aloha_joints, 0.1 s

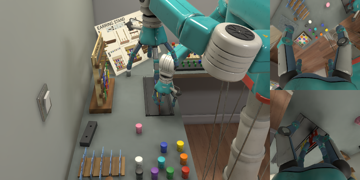R joints 25 31 -49 106 32 -93 66, 374 -182 64, 13 -2 -99, 98 -15 13, 58, tips 0 -58 123, 1 0 119, 0 13 123, -30 0 123. L joints 91 42 -62 92 -81 102 -19, 457 120 428, 0 0 -100, 1 -100 0, 126, tips 0 73 123, 73 0 123, 0 -73 123, -73 0 123. Torso joints 590. Base. Camera 559 861 812, -5 -84 -54, -100 8 -3
[1.590, 0.736, -1.086, 1.610, -1.418, 1.781, -0.329, 1.00, 0.000, 0.073, 0.123, 0.073, 0.000, 0.123, 0.000, -0.073, 0.123, -0.073, 0.000, 0.123, 0.442, 0.543, -0.861, 1.853, 0.567, -1.625, 1.155, 0.46, 0.000, -0.058, 0.123, 0.001, 0.000, 0.119, 0.000, 0.013, 0.123, -0.030, 0.000, 0.123, 0.590, 0.000, 0.000, 0.000]

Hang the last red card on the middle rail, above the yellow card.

[1.590, 0.737, -1.086, 1.611, -1.418, 1.781, -0.329, 1.00, 0.000, 0.073, 0.123, 0.073, 0.000, 0.123, 0.000, -0.073, 0.123, -0.073, 0.000, 0.123, 0.442, 0.542, -0.861, 1.854, 0.567, -1.626, 1.156, 0.43, 0.000, -0.057, 0.123, 0.001, 0.000, 0.118, 0.000, 0.008, 0.122, -0.030, 0.000, 0.123, 0.590, 0.000, 0.000, 0.000]
